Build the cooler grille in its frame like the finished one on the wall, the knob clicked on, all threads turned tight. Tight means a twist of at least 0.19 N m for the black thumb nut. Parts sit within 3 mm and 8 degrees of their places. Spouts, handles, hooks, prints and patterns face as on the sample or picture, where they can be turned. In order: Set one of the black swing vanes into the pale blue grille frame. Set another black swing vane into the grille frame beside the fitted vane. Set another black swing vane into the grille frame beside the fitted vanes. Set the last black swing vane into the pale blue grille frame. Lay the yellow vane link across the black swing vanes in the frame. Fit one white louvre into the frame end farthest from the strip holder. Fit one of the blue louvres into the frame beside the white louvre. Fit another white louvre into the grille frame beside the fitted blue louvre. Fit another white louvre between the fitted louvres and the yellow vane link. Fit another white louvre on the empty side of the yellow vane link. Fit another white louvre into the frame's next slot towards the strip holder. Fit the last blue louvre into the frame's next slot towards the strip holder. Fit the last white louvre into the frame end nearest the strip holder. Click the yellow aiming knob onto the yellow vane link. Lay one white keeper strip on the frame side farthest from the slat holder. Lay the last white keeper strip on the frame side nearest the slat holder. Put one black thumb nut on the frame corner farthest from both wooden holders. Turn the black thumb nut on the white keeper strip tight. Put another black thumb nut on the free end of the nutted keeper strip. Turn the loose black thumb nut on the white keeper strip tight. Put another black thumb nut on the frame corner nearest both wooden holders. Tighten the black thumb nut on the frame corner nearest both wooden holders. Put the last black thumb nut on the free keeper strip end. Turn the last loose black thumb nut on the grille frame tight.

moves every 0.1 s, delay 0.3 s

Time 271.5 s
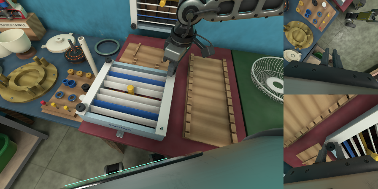C557 R526587334500600500441500419026e592515310 L395541287500600500523500403013e369515227 E487557

R501500500500557500500
R501500500500557500500e499497500
R501500500499557500500
R501500500499557500500
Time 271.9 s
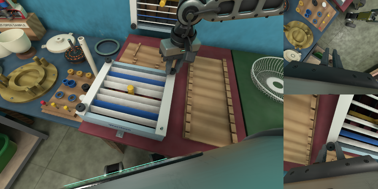C557 R526587334500600500401500485026e592515310 L395541287500600500523500403013e368515227 E487557

R500500500500556500500
R500500500500556500500e499496500
R500500500500557500500
R500500500500557500500
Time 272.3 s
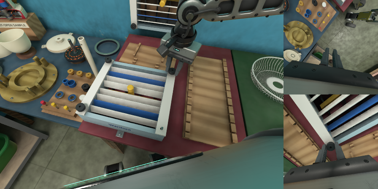C557 R526587334500600500422500562026e592514311 L395541287500600500523500403013e368515227 E487557

R500500500500556500500
R500500501500556500500
R500500501500557500500e500497500
R500500501500557500500
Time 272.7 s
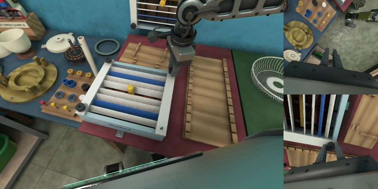C557 R526587334500600500493500600026e592514311 L395541287500600500523500403013e368515227 E487557

R500500501500557500500
R500501501500556501500e501498499
R500501501500556500500
R500501501500557500500
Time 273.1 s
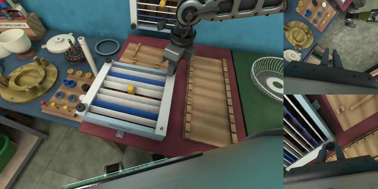C557 R526588334500600500568500573026e591513311 L395541287500600500523500403013e368515227 E487557

R500501501500557500500
R501501501500557500500e499498500
R501501501500557500500
R501501501500556500500
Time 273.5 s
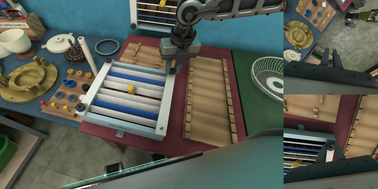C557 R526587334500600500600500500026e591513311 L395541287500600500523500403013e368515227 E487557

R501501501500556500500
R501501501500557500500e499497500
R501501501500557500500
R501501501500553500511
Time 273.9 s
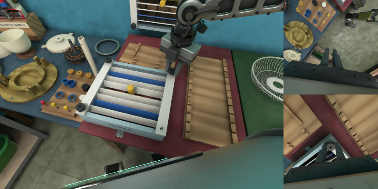C557 R526587334500600500568500427026e591512311 L395541287500600500523500403013e368515227 E487557

R501501501500534500500
R501501501500513500500
R500500500
hold
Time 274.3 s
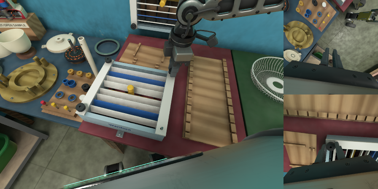C557 R526588334500600500498500400038e591512311 L395541287500600500523500403013e368515227 E487557

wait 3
R500500500500477500500
R500500500500455500500e500500500
R500500500500445500500
R500500500500444500500
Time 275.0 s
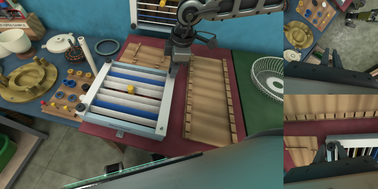C557 R526588334500600500493500400037e591512311 L395541287500600500523500403013e368515227 E487557

R500500500500443500500e500500500
R500500500501443500500
R500500500501444500500
R500500500500444500500
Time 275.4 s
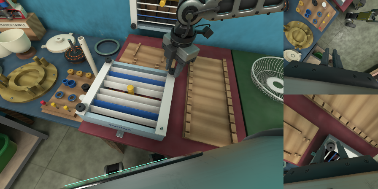C557 R526588334500600500561500421037e591513311 L395541287500600500523500403013e368515227 E487557

R500500500500444500500e500500500
R500500500500444500500
R500500500500443500500
R500500500500443500500
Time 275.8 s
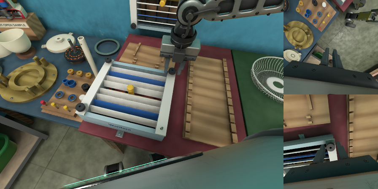C557 R526587334500600500600500491037e591513311 L395541287500600500523500403013e368515227 E487557

R500500500500444500500e500499500
R500500500500444500500
R500500500500443500500
R500500500500443500500
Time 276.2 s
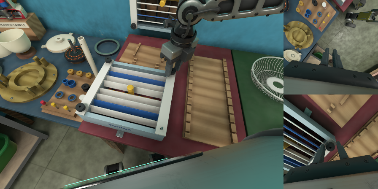C557 R526588334500600500574500567037e592514311 L395541287500600500523500403013e368515227 E487557

R500500500500444500500e500499500
R500500500500444500500
R500500500500444500500
R500500500500444500500
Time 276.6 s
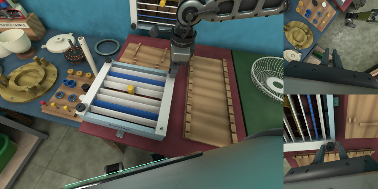C557 R526588334500600500501500600037e592514311 L395541287500600500523500403013e368515227 E487557

R500500500500443500500e500500500
R500500500500443500500
R500500500500444500500
R500500500500444500500
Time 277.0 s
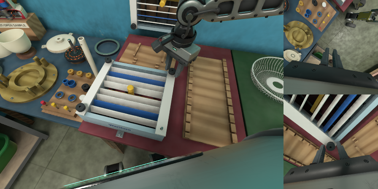C557 R526588334500600500428500570037e592515311 L395541287500600500523500403013e368515227 E487557

R500500500500444500500e500500500
R500500500500443500500
R500500500500443500500
R500500500500448500463e500500500
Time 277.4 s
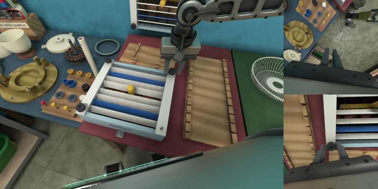C557 R526588334500600500400500494037e592516311 L395541287500600500523500403013e368515227 E487557

R500500500500467500500
hold
R500500501500498500500
hold
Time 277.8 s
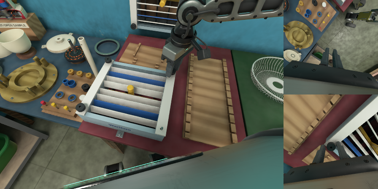C557 R526588334500600500435499424027e592516311 L395541287500600500523500403013e368515227 E487557

hold
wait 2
R500500501500523500500
R500500501500546500500
R500500501500556500500e499497500
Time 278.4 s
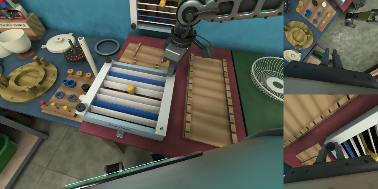C557 R526588334500600499444499417026e592515311 L395541287500600500523500403013e368515227 E487557

R501500501500557499500
R501500501500557499500
R501500501500557500500
R501500501500558500500e499497500
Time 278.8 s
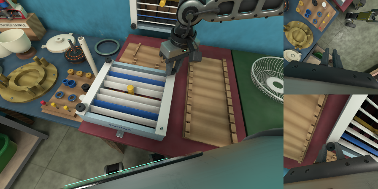C557 R526588334499600500406499465026e592515311 L395541287500600500523500403013e368515227 E487557

R501500501500558499500
R501500501500557500500
R501500501500557500500
R501500501499558500500e499496500
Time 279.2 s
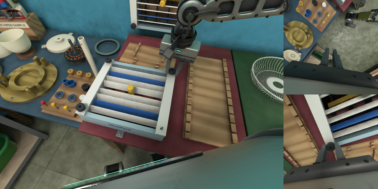C557 R526588334500600500411499545026e592515311 L395541287500600500523500403013e368515227 E487557

R501500501499558500500
R501500501499557500500
R501500501499557500500
R501500501499558500500
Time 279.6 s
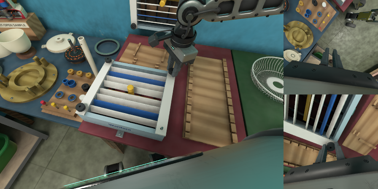C557 R526588334500600500472499596026e592514311 L395541287500600500523500403013e368515227 E487557

R501500501499558500500e500498500
R501500501499558500500
R501500500500557501500
R501500500500557501500e500498499
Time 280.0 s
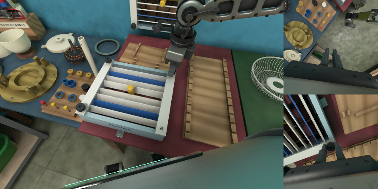C557 R526588334500600500551500586026e592514311 L395541287500600500523500403013e369515227 E487557

R501500500499558501500
R501500501500558501500
R501500501500558501500
R500500500500557501500e499498500
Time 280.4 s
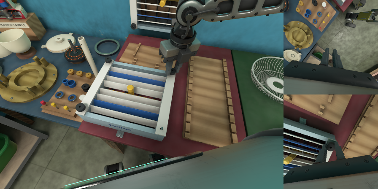C557 R526588334500600500598500521026e591513311 L395541287500600500523500403013e368515227 E487557

R500500500500557501500
R500500500500557500500
R501500501500557500500
R500500501500557500500e499497500
